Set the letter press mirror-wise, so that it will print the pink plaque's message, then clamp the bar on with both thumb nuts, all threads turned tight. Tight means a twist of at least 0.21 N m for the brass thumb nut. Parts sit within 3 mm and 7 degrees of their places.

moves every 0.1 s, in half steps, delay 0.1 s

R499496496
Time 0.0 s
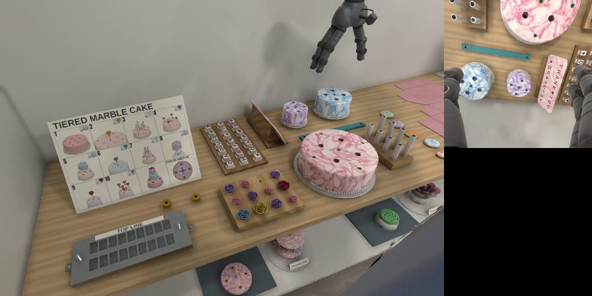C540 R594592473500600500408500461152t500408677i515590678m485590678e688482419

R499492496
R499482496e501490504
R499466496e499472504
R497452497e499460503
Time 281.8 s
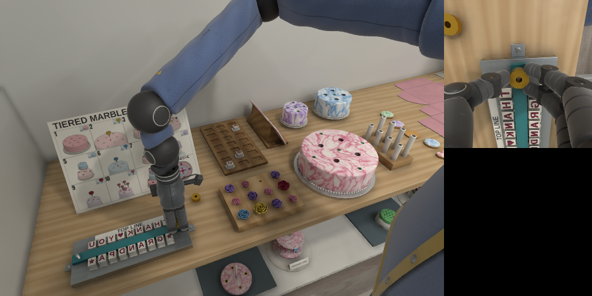C540 R462665370500600500514500401017t500478676i515518678m485518677e527537445

R499496496500600500500
R498496494500598500500e513524506
R498496494500600500500
R499496496500602500500e509524503
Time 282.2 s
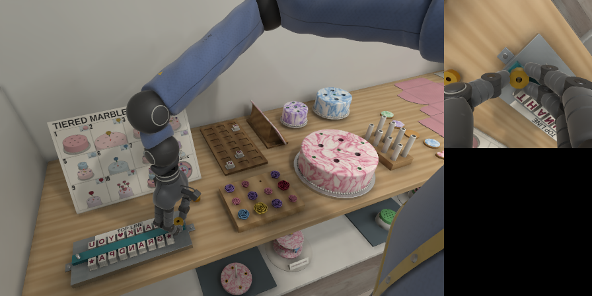C540 R463665370500600500445500417017t500478676i515518678m485518677e529543446

R499496496500602500500
R499496496501600502500
R499496496501598502500e509522501
R499496496500600500500
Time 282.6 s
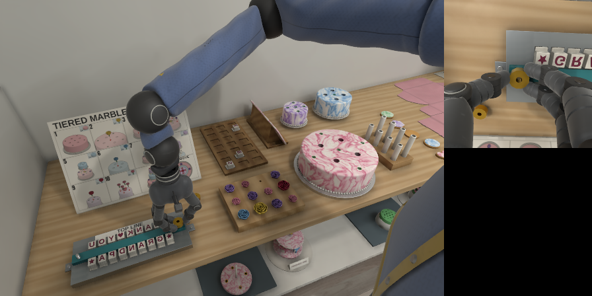C540 R463665370500600500403500476017t500478676i515518678m485518677e531549446

R497496497500600500500
R497496497500584500500
R499496496500548500500e502506499
hold
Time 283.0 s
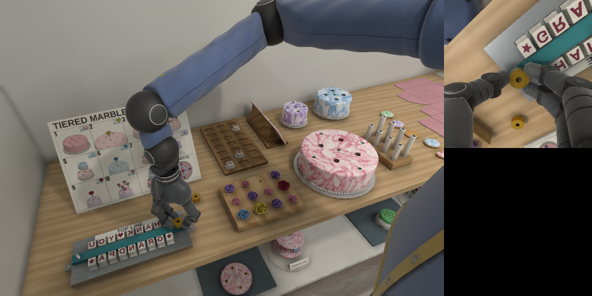C540 R463666369501600500408501539017t500478676i515517678m485518677e532553446

hold
hold
R499496498501496502500t500508497i500494498m500495498e501490502
R499494498501494502500t500501500i500499500m500499500e496480501
R499494498500488500500t500499500i500501500m500501500e494472502
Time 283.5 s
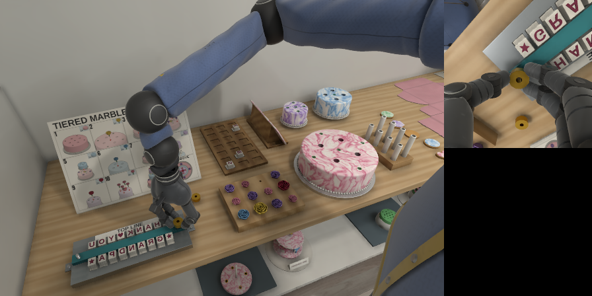C540 R463665369500600500409500541017t500478676i515518678m485518677e532552446

R499496498500478500500t500498500i500502500m500503500e491472499
R499496498500448500500t500497500i500504500m500504500
R499498498500418500500t500495500i500507500m500506500e493478498
R501498497500402500500m500505500
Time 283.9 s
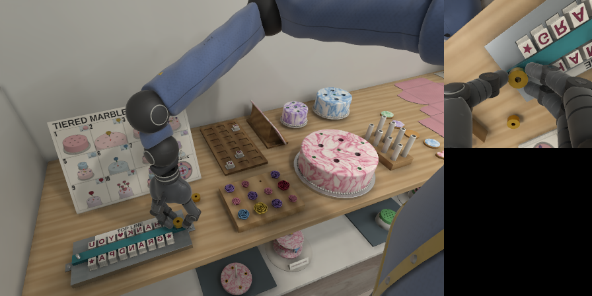C540 R462665369500600500402500522023t500475677i515520678m485521677e530546446

R501496497500400500500t500498500i500505500m500504501
R501498497500398500500e493476498
R499498498500400500500
R499496498500400500500m500501500e493474498
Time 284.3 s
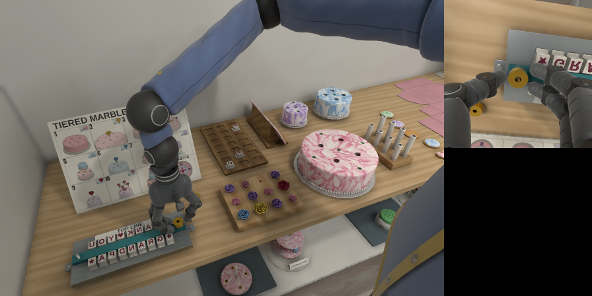C540 R462665370500600500413500451033t500471677i515527678m485526678e528541445

R502496499500400500500
R501498497500400500500e490472495
R499498498500400500500
R499498496500404500500
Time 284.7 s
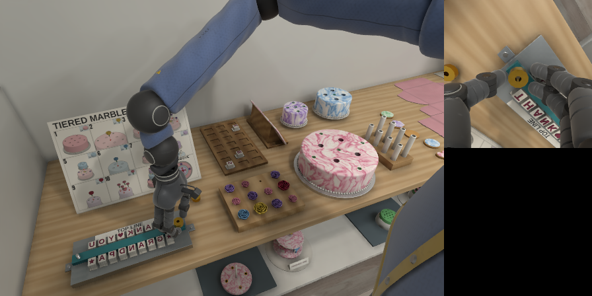C540 R462665370500600500468500405033t500471677i515527678m485527678e526535444

R499496498500408500500
R501496496500410500500
R501498496500404500500
R501498497500400500500
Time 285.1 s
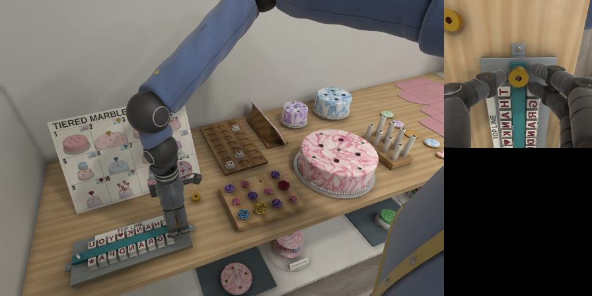C540 R462665370500600500536500407033t500471677i515527678m485527678e524530443

R499496498500400500500
R501498496500402500500
R501496496501400502500
R501498496500398500500e489468491
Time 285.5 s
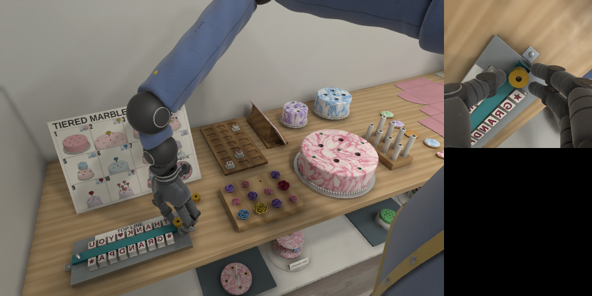C540 R462665370501600500589500454033t500471677i515527678m485527678e522526442

R501498497500400500500
R499496498500400500500
R503498497500400500500e490470489
R501496496500398500500
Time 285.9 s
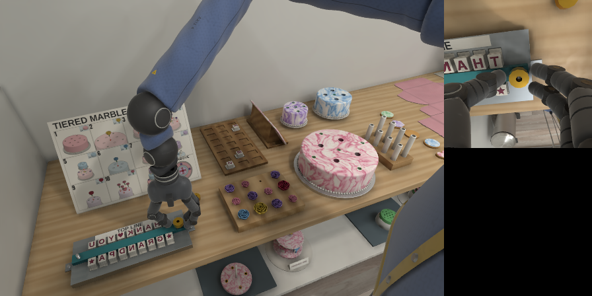C540 R462665369500600500597500526033t500471677i515527678m485527678e519519439

R501496497500402500500e487468485
R501496497498400501500
R506500492497398499500t500499500
R503500495500398500500e482468478
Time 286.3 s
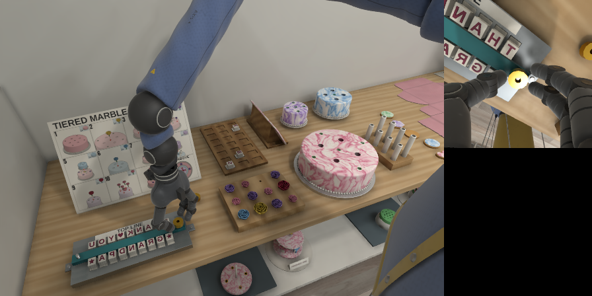C540 R462665370500600500554500584033t500472677i515527678m485527678e516511436

R499496498500402500500
R501496497500400500500
R502498499500400500500
R502496499500400500500e483466474
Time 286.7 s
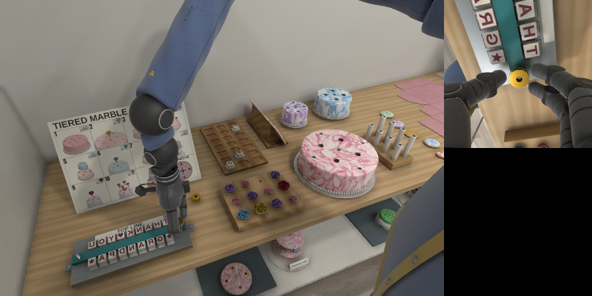C540 R462665369500600500482500598033t500472677i515527678m485527678e512504431

R501496497500422500500
R501496497500460500500
hold
hold
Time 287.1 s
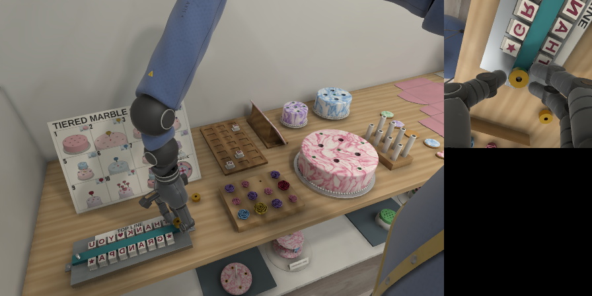C540 R462665369500600500434500575033t500472677i515527678m485527678e510499426

hold
R499498498500502500500t500505500i500495500m500495500e505512509
Re509524516
R501498497500504500500t500505500i500495500m500495500e513528521
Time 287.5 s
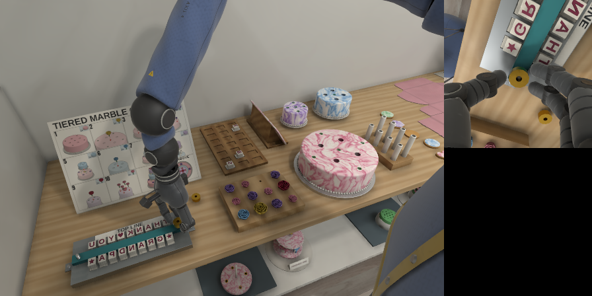C540 R462665369500600500434500575031t500473677i515526678m485526678e510499427

Rt500501500i500495500m500495500e513526519
R499498498501504502500t500499500i500495500m500495500
R499498496501506502500i500495500m500495500
R499498496502514499500i500495500m500499500
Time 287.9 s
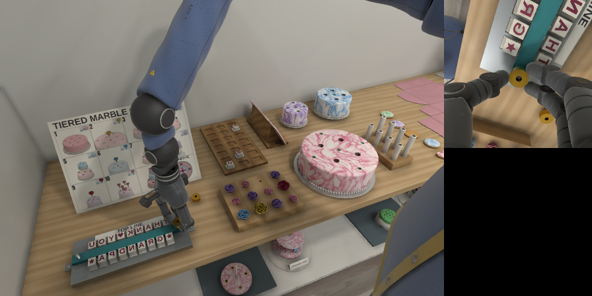C540 R462665369500600500436500577022t500475677i515520678m485520678e512503430

R501498496502528499500t500502499i500499499m500499499
R501498496500556500500t500507498i500496498m500495498
R501498497500584500500t500511496i500493497m500491497
R502498499500596500500t500513495i500490496m500488496
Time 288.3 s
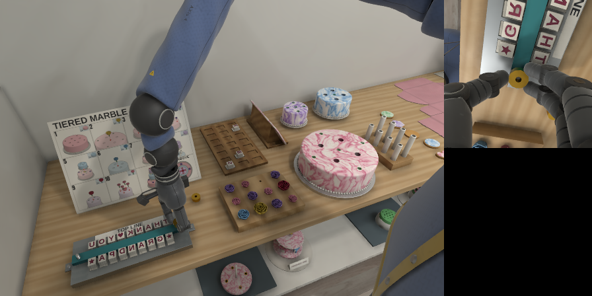C540 R462665369500600500456500590019t500477676i515517678m485519678e513506432

R501498497500598500500e518536522
R499498498500600500500t500512496
R499496496500600500500
R501496496500600500500
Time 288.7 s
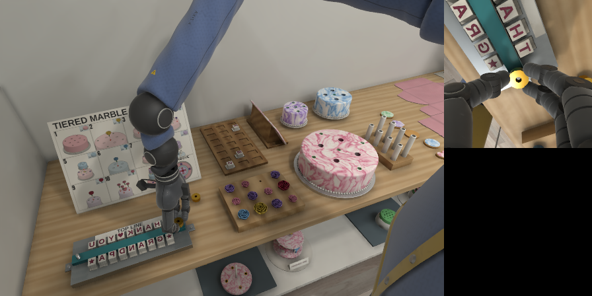C540 R462665369500600500525500597017t500478676i515516677m485517678e517513436

R499498498500600500500e513534513
R499498498502600499500
R499496496502600499500
R499498496500600500500
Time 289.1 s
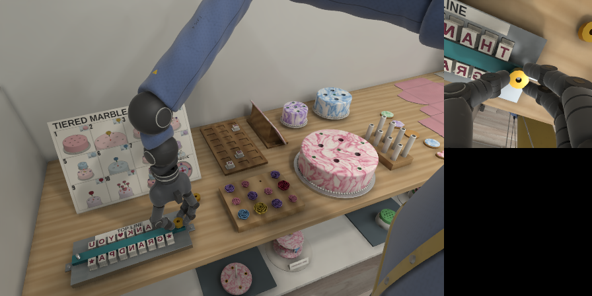C540 R462665370500600500584500554017t500478676i515516677m485518678e520520440

R499496498500600500500
R501496497500600500500e512528511
R499498496500598500500
R499498496502600499500
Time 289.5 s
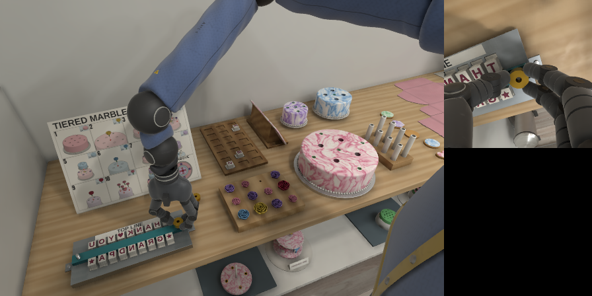C540 R462665370500600500599500484017t500478676i515516677m485518678e523528443

R499496496502600499500e511532507
R499496496500600500500e511524507
R499496496501594502500e506506504
R499496496501590502500
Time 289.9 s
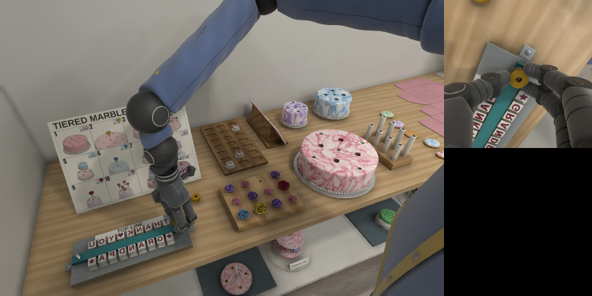C540 R462665370500600500563500422016t500478676i515517677m485518678e525533444

R499496496500592500500e511518507
R499496496500596500500
R499496496500598500500
R499496496500600500500e510524505
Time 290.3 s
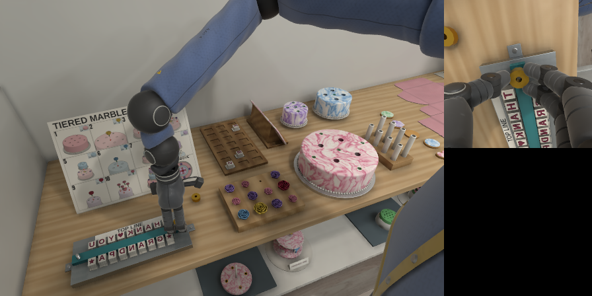C540 R462665370500600500500500400017t500478676i515517677m485517678e527537445

R499496496500600500500
R499496496500600500500
R499496498500600500500
R499496498500600500500e509522503
